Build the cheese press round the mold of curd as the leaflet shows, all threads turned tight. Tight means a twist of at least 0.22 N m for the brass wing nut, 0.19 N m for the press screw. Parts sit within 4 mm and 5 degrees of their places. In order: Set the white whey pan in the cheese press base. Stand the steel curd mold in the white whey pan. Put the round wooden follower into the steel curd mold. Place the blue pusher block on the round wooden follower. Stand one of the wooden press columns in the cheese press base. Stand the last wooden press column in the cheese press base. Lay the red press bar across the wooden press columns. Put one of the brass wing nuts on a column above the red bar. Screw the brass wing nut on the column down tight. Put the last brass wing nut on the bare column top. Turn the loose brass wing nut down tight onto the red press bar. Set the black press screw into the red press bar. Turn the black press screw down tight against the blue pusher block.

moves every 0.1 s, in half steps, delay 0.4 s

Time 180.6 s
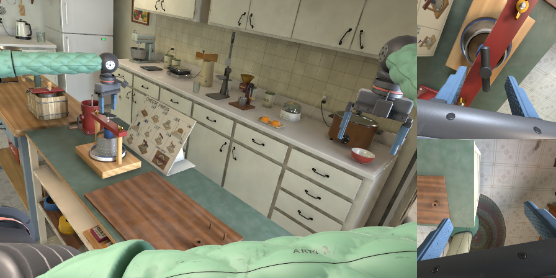C524 R607562410500600500587500451110e579538289 L400620562500600500452500412060e296574488

L474472403e460494479
L474480399498500500500e462492479
L476484402e468492481
L480488416
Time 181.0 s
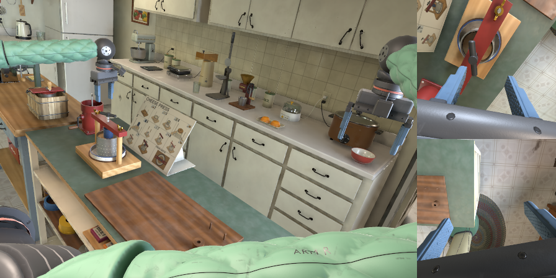C524 R607562410500600500587500451110e579538289 L398605553500600501452501412060e291569485

L483490430
L489494450
L491496464
L494498480
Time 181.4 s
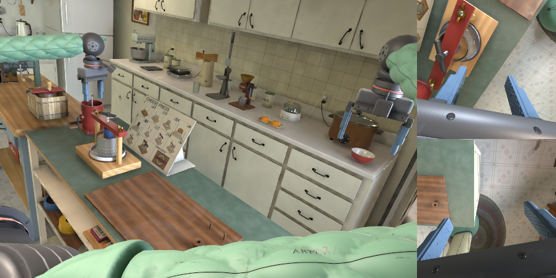C524 R607561410500600500587500451110e579538289 L393600533500600501452500412060e280568479

L496500490
hold
hold
hold
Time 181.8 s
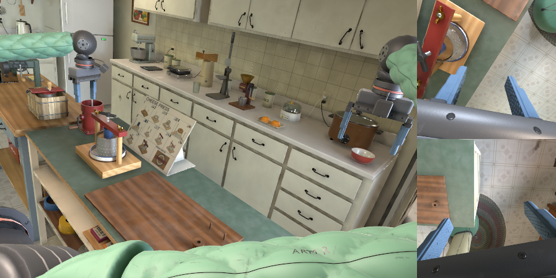C524 R607562410500600500587500451110e579538289 L391598522500600500452500412060e275568476

hold
hold
hold
hold
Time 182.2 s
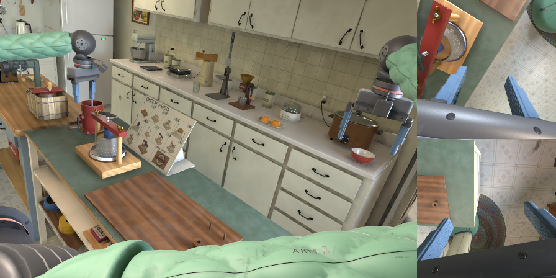C524 R607562410500600500587500451110e579538289 L391598521500600500452500412060e274569476

hold
hold
hold
hold
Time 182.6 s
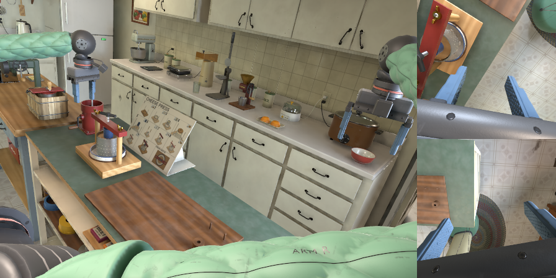C524 R607562410500600500587500451110e579538289 L391598521500600500452500412060e274569476

done
